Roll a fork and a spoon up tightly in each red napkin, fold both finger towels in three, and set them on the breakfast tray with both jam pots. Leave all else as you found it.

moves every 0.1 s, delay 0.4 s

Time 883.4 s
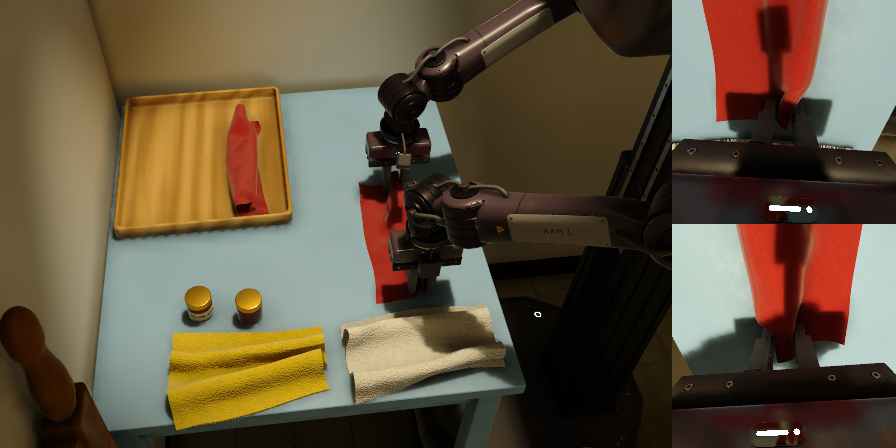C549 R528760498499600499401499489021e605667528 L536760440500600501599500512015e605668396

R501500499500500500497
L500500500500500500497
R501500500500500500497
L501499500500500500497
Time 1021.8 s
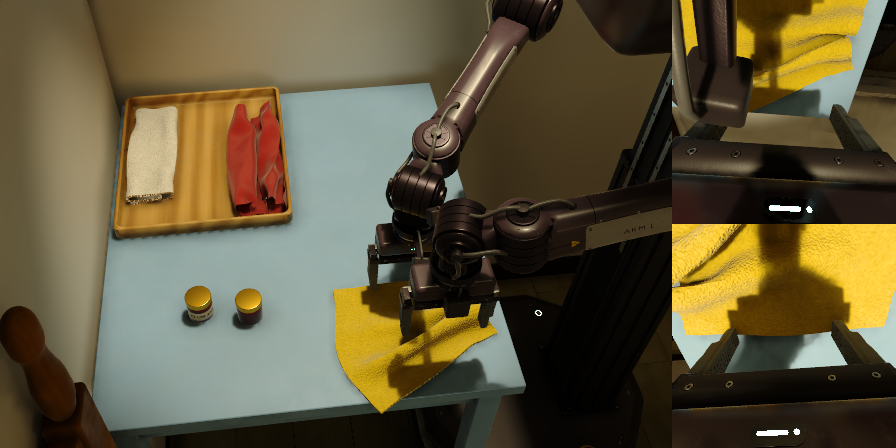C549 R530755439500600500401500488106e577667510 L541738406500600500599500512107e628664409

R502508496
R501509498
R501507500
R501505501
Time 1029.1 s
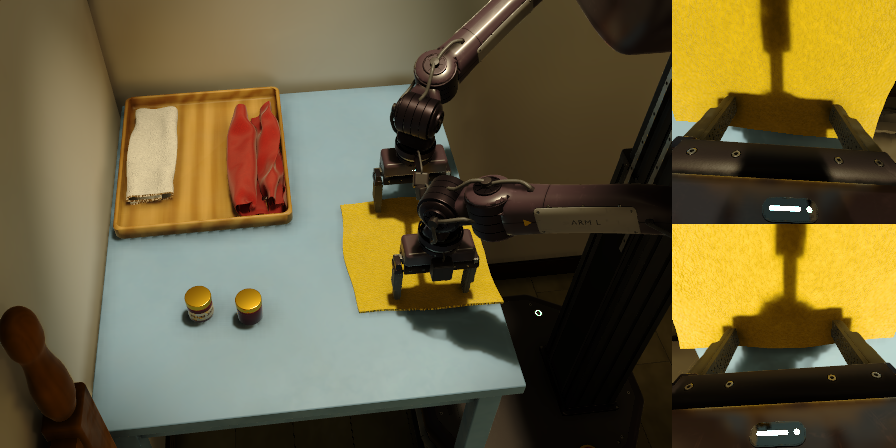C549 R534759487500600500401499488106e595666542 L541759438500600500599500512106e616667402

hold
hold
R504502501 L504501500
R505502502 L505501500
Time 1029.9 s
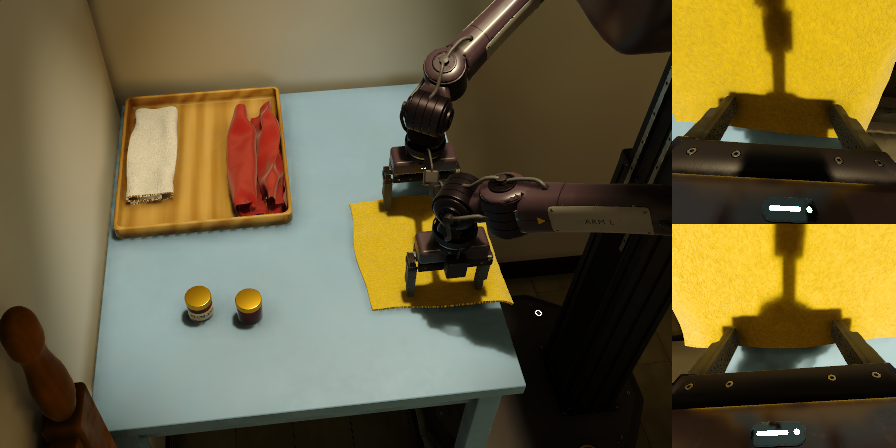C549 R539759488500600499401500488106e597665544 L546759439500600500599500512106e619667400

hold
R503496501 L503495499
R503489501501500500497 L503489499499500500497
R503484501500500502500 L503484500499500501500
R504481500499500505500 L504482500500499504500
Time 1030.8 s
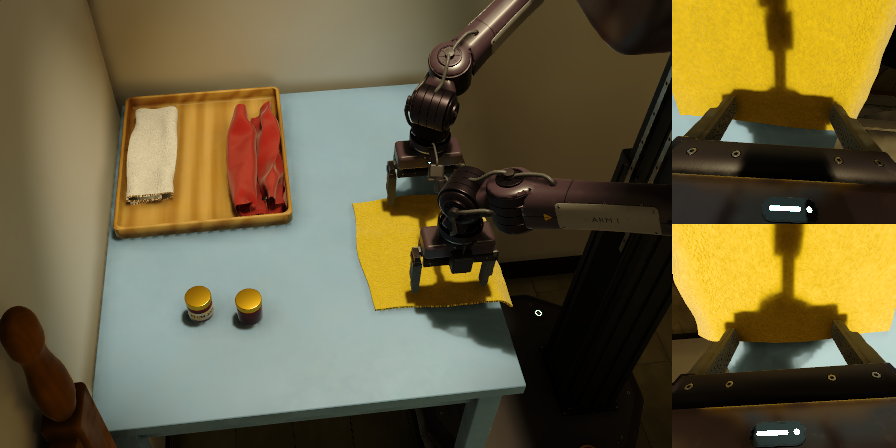C549 R541755488499600500401499488105e599664546 L548755439499600500599501512106e621666398

R519496499498500515497 L518495501500495515500
R520496498498500515497 L518496500500495515497
R521496498498500516497 L519497499500496514500
R522497499499501516497 L520497499500496514497
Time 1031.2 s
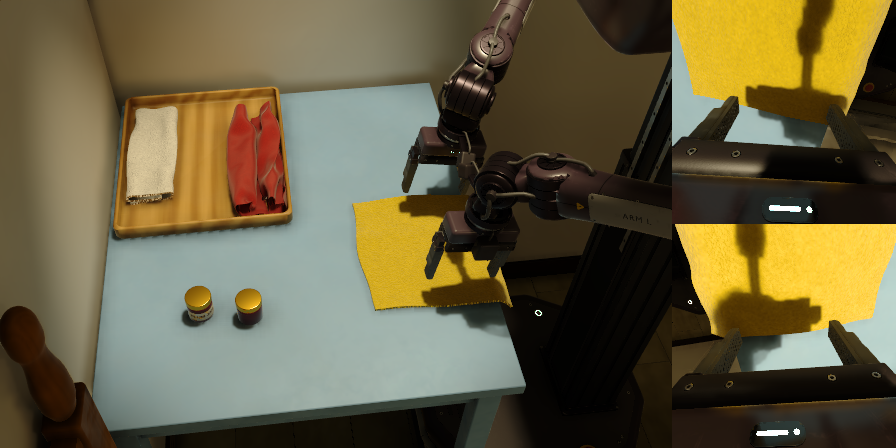C549 R546749487479598497403479488099e595657562 L553749440481598498597519517100e624661384

R522497500499501515497 L521497500499496514500
R522498500499500514497 L520498501499497513497
R521502501499500513497 L520503502499499513500
R519505501499501512497 L519506502499500512497
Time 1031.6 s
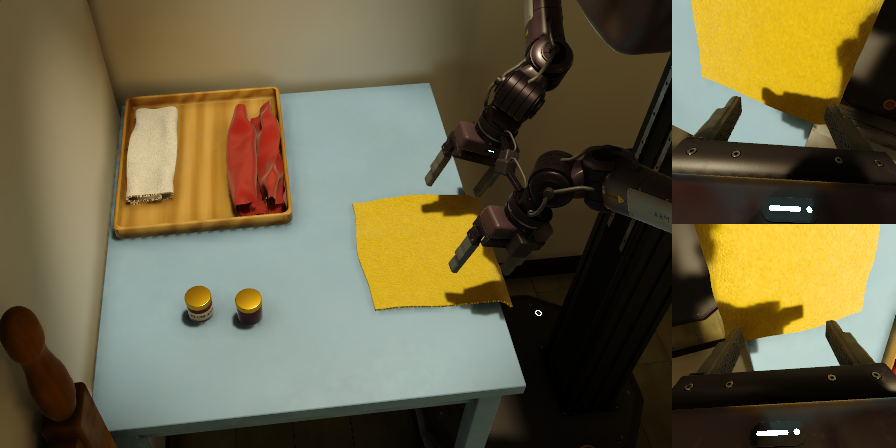C549 R554747486458590494410457489093e588656564 L560747440461592496589539524094e623658377

R512503501499501508497 L512504502499500507500e495504505
R504501500500500503497 L504502501500500502497e480506498
R500501500500500500497 L499501499e474506494
R499501499500500500497 L499501499500500500497e474506495
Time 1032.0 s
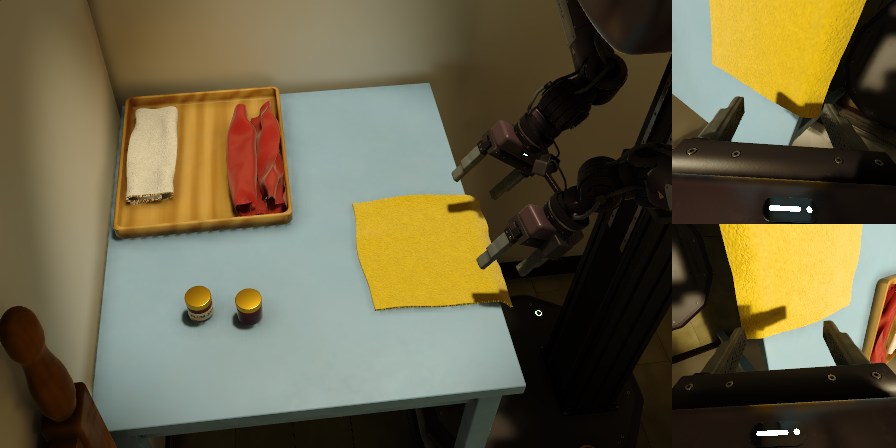C549 R563746486441581492420441490087e594660558 L568746440445583494579555527088e628658380

R499500500500500500497 Le474506497
R501500500500500500497 L500500500499500500497e474505499
R501500500500500500497 Le474504500
R501500500500500500497 L500500500500500499497e480503500
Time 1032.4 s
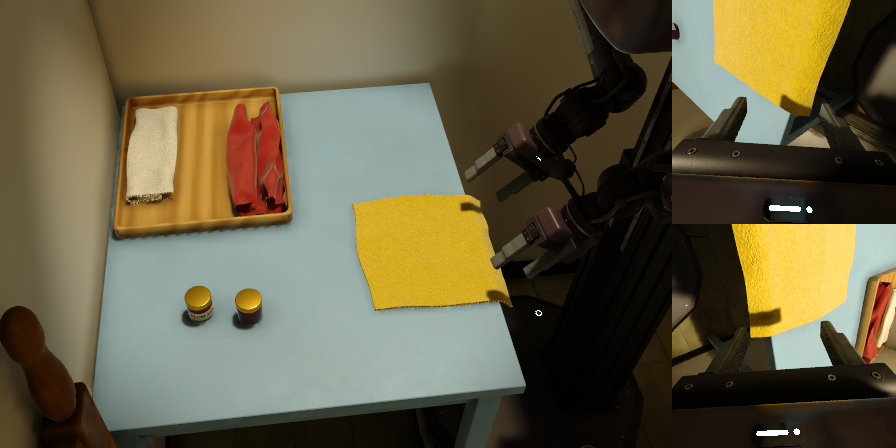C549 R567747487434575492426433492081e597661555 L573748441438578493574562526082e623660380

R500500500500500500497e494501500 Le490501499
R500499500500500500497e488502499 L500500500500500500497
R501502500500500500497e490502497 L502502500500500501500
R506510501500500503497e508503492 L506510501500500503497e510503510
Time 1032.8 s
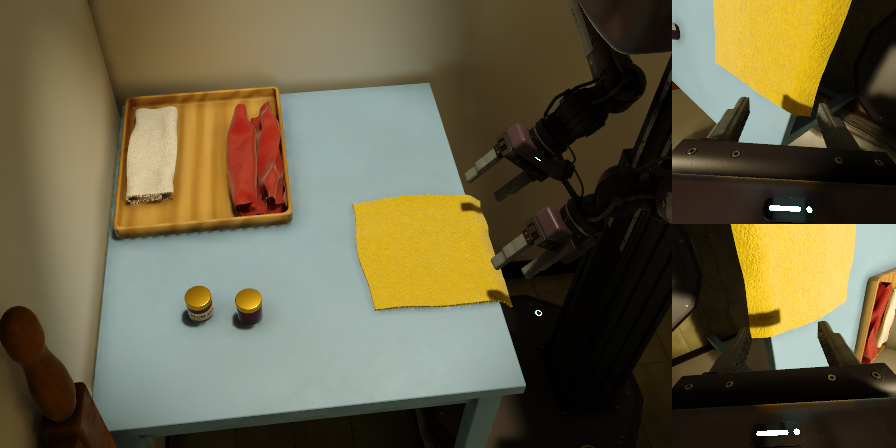C549 R567747487434575492426433491075e597661555 L572748440437578493574562526076e611662379

R510519501499500506497e522504486 L510518502499500505500e515505516
R509523501499500504497e518504485 L508522501499500504497e512505516
R503522501500500501497e507504487 L502521500e506503512
R498519500500500500497 L498519500500500500497
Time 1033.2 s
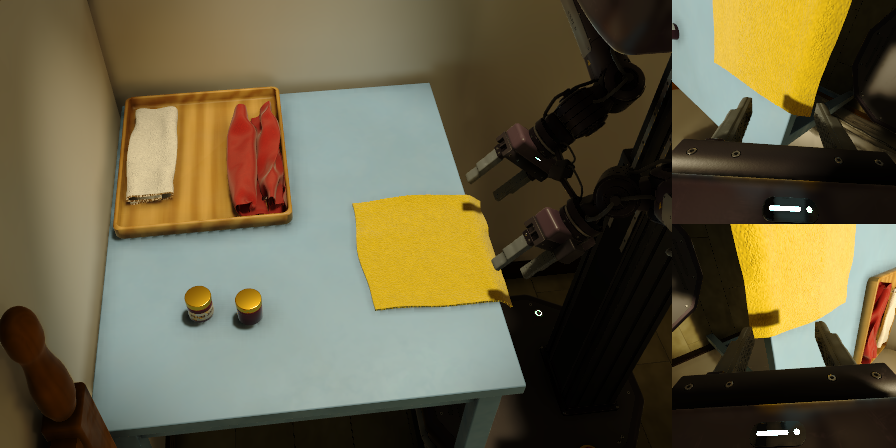C549 R567748487434575492426433491069e593662554 L572748440437578493574562526070e609663379

R496515499500500500497 L496514500
R497508500500500499497 L498507500501500499497
R500502500500500499497 L500502500
R501499500500500500497 L500500500500500500497
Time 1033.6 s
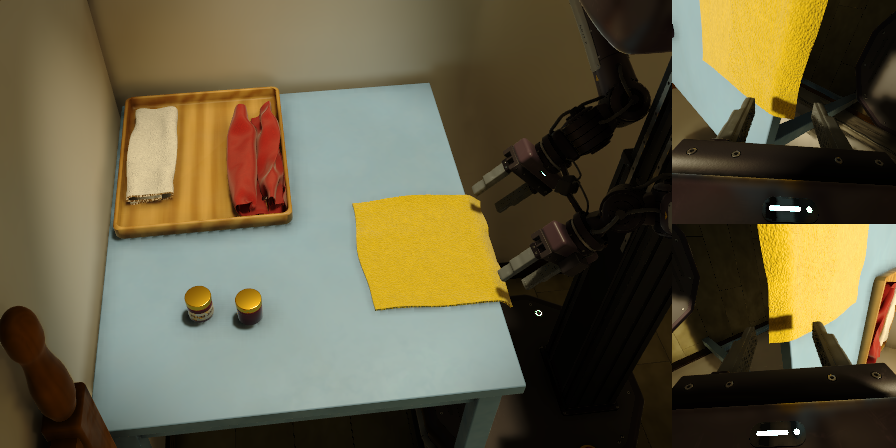C549 R570757487430571491430429492063e600663548 L575757441433574492571566525064e614664386

R501499500500500500497
R501500500500500500497 L500500500500500500497
R500500500500500500497
R500500500500500500497 L500499500500500500497
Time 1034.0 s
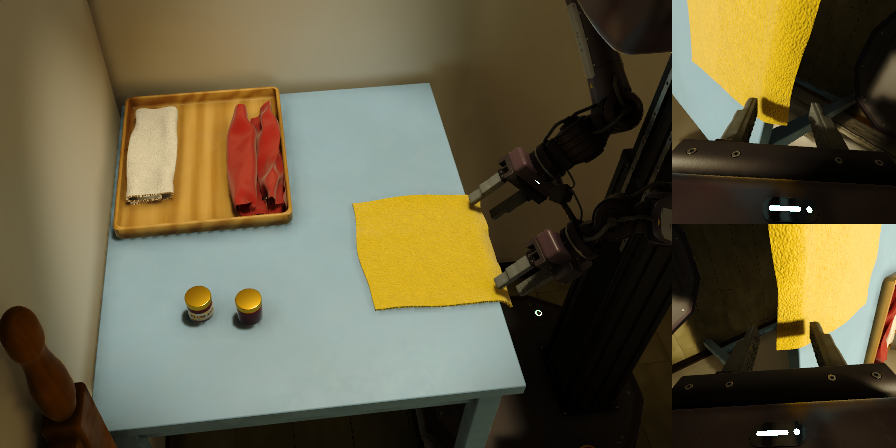C549 R569761487430571491430429492057e600664546 L574761441434575492571565526058e614665387

R500500500500500500497
R499500500500500500510 L500500499500500500509
R497501500 L498502499
R494503499500500500517 L494504498500500500515
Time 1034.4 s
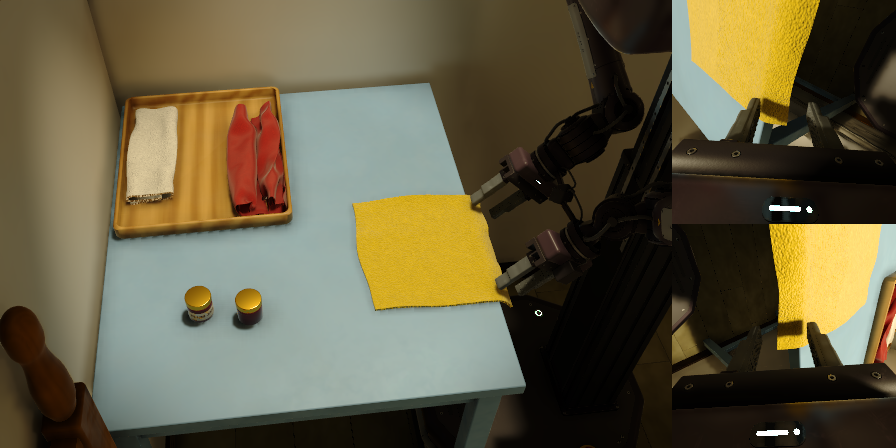C549 R569761487430571491430429492051e600664546 L574761441434575492571566526052e613665387

R491504499 L490504498
R488503498 L488503498
R486502498 L486502498
R486501498 L486501498
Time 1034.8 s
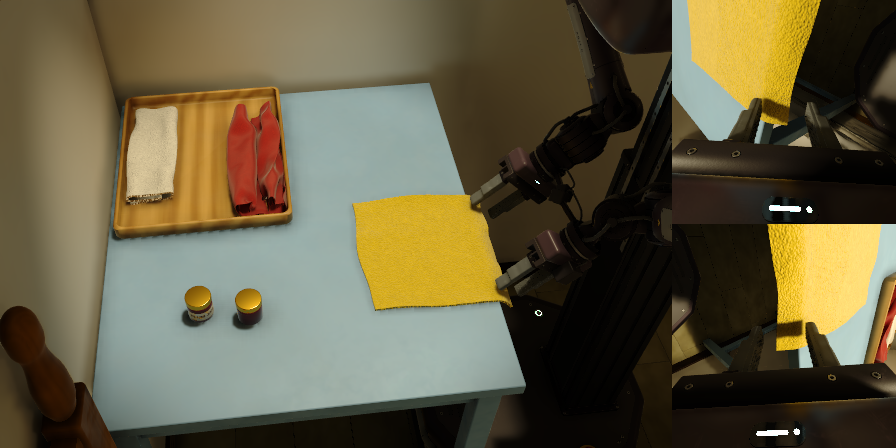C549 R568761487430571491430429492048e600664546 L574761440434575492571566526053e613665387

R490500499 L490500499
R497497500500500500497 L497497500500500500497
R504492501 L504492501
R508489501 L508489502
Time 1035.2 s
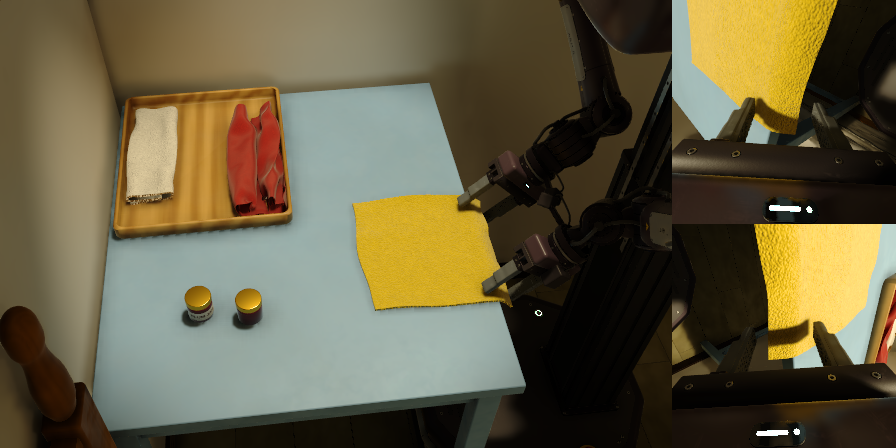C549 R564763486430571491430429492065e598665546 L569763440434575492571566526064e611665387

R508489501 L509488502
R506490501 L506489502500500501497
R502492501500500500497 L502493502
R500496500 L499496501500500500497
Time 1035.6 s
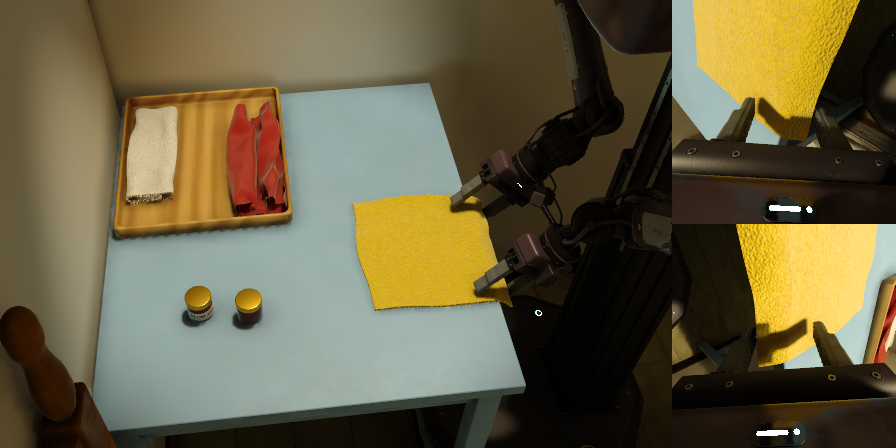C549 R561761486430571491429430492065e597664547 L566761439434575492571565526064e610665386

R499498500500500501497 L499498500
L500499500500500500497
R500500499500500500497
L501500500500500500497
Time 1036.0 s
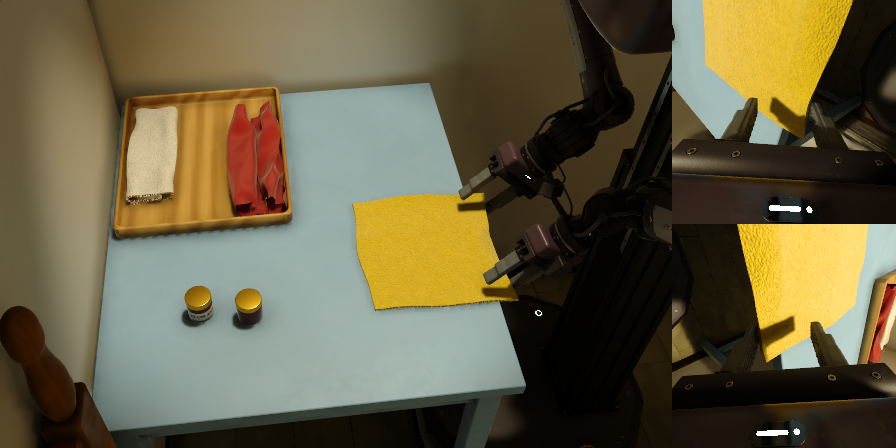C549 R564757486430571491429430492059e598663549 L569757440433574492571566526058e612664384

R500500500500500500497
L500500500500500500497
R501500501500500500497
L499500500500500500497
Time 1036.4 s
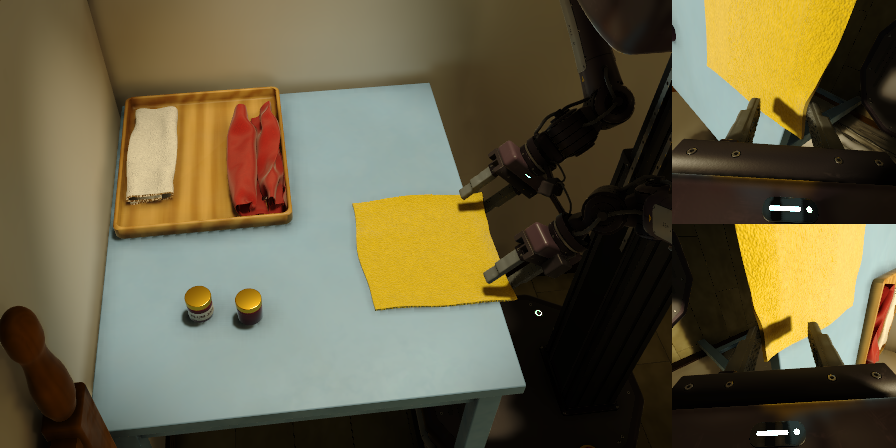C549 R563757486430571491430429492053e598663549 L569756440434574492571566526052e612664384

R500499500500500500497
L500500499500500500497
R500500500500500500497
L500500500500500500497
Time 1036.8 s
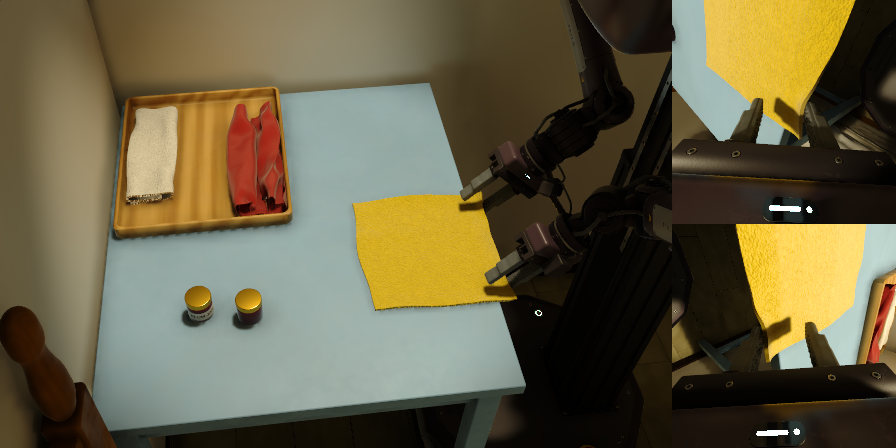C549 R563757486430571491430429492047e598663549 L569757440434575492571566526046e612664384

R500500500500500500497
L500500500500500500497
R500499500500500500497
L500500500500500500497
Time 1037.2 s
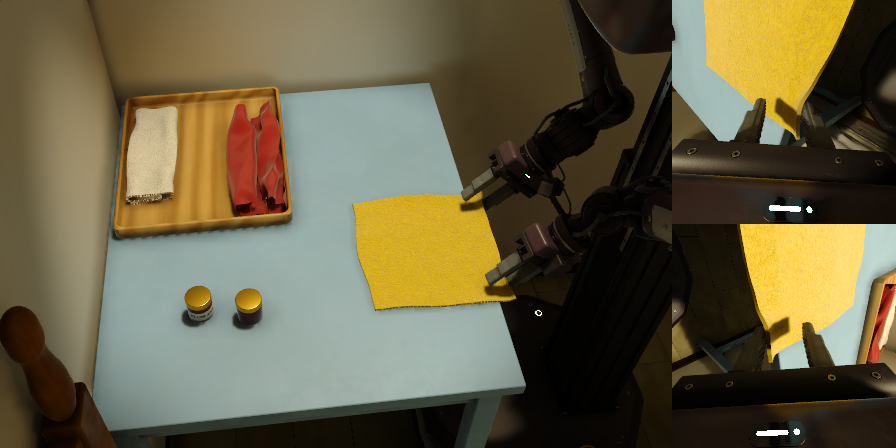C549 R563757486430571491430429492041e597663549 L568757440434575492571566526040e612664384

R501500500500500500497
L501499500500500500497
R501500499500500500497
L501500500500500500497
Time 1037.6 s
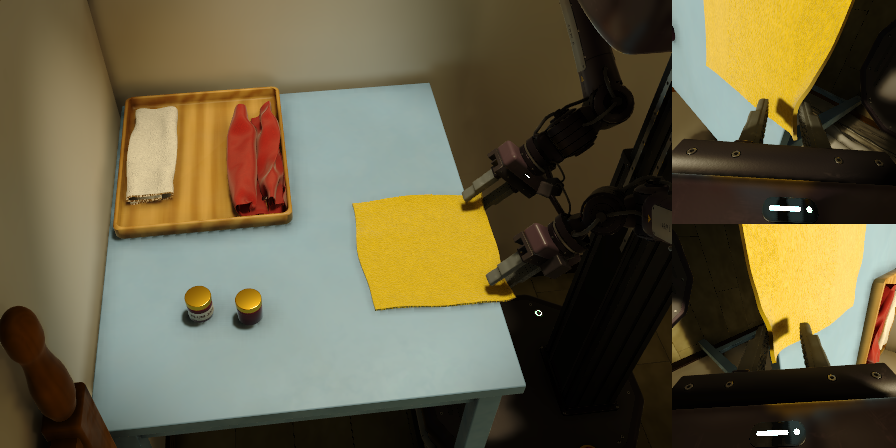C549 R563757486430571491430429492035e597663549 L568757440434575492571566526034e611664384

R500500500500500500497 L500500500
L500500500500500500497
R500499501500500500497
L500500500500500500497
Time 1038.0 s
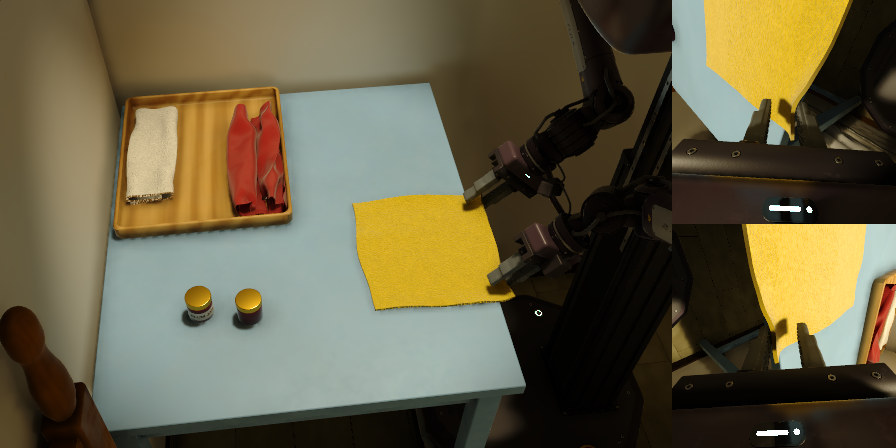C549 R563757486430571491430429492029e598663549 L568757440434575492571565526028e612664384

R500500500500500500497 Le496501501
L500499500500500501497
R500500499500500500497
L501500500500500500497
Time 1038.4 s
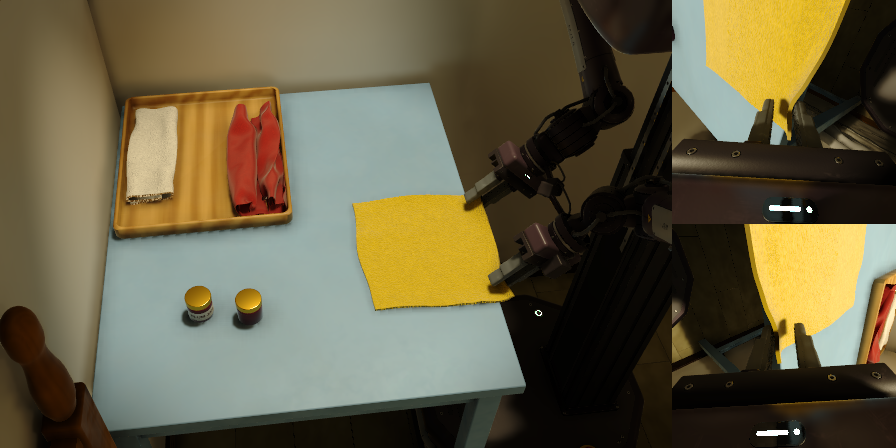C549 R563757486430571491430430492023e597663549 L568757440434575492571565526022e612664384

R501499500500500500497
L500500500500500500497
R500500501500500500497
R500500500 L500500500500500500497
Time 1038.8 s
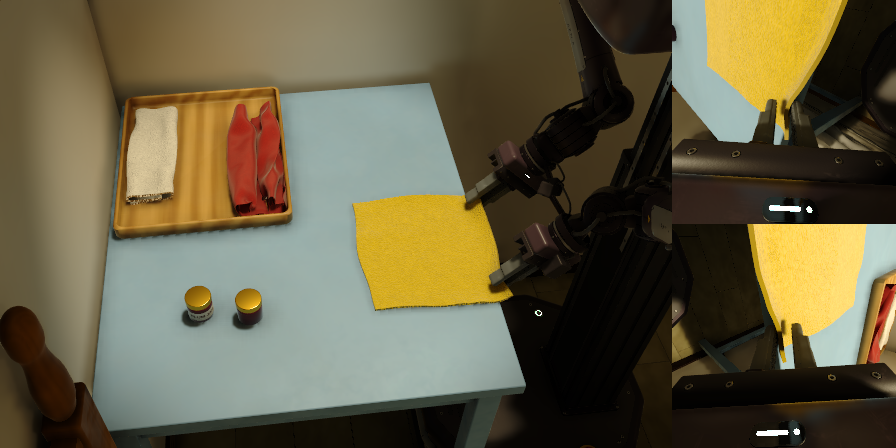C549 R563757486430571491429430492017e597663549 L568757440433574493571566526016e611664384

R500500500500500501497
L500499500500500500497
R501500500500500500497
hold
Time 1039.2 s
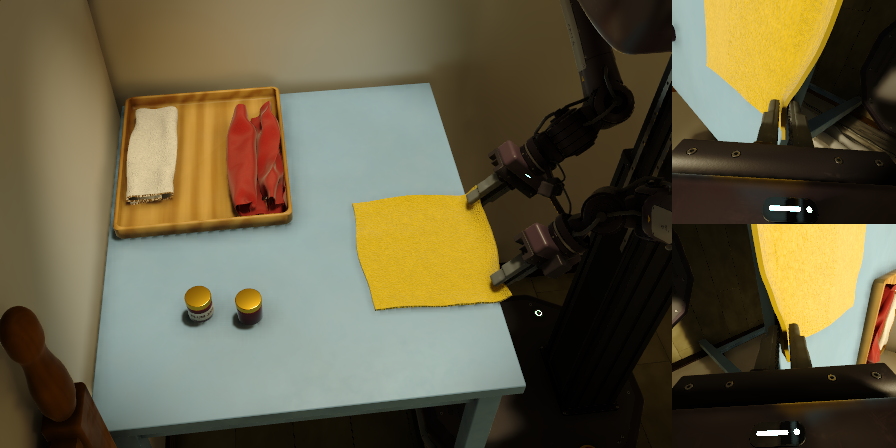C549 R563757486430571491429430492011e597663550 L568757440434574493571566526010e611664384

hold
hold
L501500500500500500506
R500499500500500500506
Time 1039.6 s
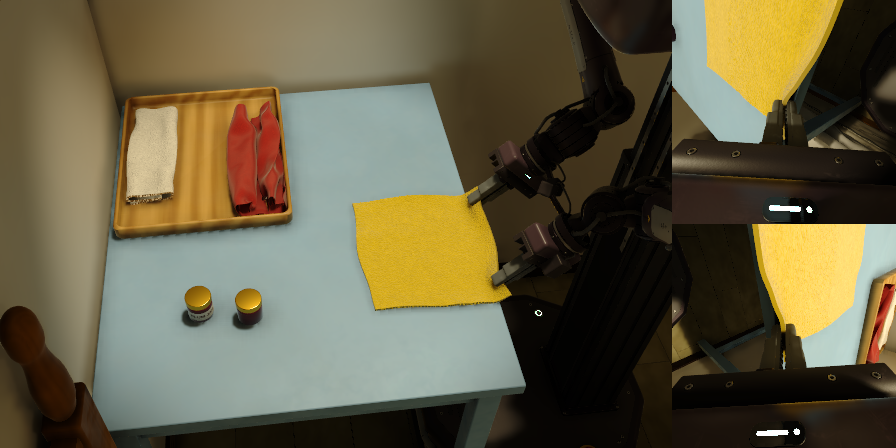C549 R563757486430571491430429492003e598663549 L568757440434574493571566526003e611664384

hold
R500500500 L500500500
hold
hold
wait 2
